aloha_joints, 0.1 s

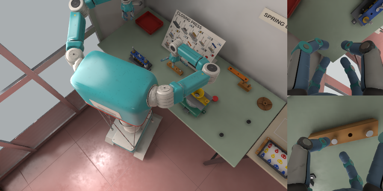R joints 67 49 -72 102 77 -83 -124, 448 -191 65, 1 0 -100, -98 -19 -1, 27, tips 0 -20 123, 96 0 109, 0 20 124, -94 0 110. L joints 98 50 -72 81 -78 98 -57, 521 194 304, 0 0 -100, -34 -94 0, 32, tips 0 23 123, 23 0 123, 0 -22 123, -23 0 123. Torso joints 415. Base. Camera -307 -391 1258, 33 22 -92, 44 -90 -6
[1.702, 0.874, -1.254, 1.412, -1.354, 1.715, -0.998, 0.25, 0.000, 0.023, 0.123, 0.023, 0.000, 0.123, 0.000, -0.022, 0.123, -0.023, 0.000, 0.123, 1.174, 0.848, -1.252, 1.783, 1.343, -1.445, -2.166, 0.21, 0.000, -0.020, 0.123, 0.096, 0.000, 0.109, 0.000, 0.020, 0.124, -0.094, 0.000, 0.110, 0.415, 0.000, 0.000, 0.000]

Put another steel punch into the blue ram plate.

[1.702, 0.874, -1.254, 1.413, -1.354, 1.715, -0.997, 0.25, 0.000, 0.023, 0.124, 0.023, 0.000, 0.123, 0.000, -0.022, 0.123, -0.022, 0.000, 0.123, 1.169, 0.842, -1.256, 1.779, 1.335, -1.440, -2.164, 0.21, 0.000, -0.020, 0.123, 0.096, 0.000, 0.109, 0.000, 0.019, 0.124, -0.096, 0.000, 0.109, 0.415, 0.000, 0.000, 0.000]
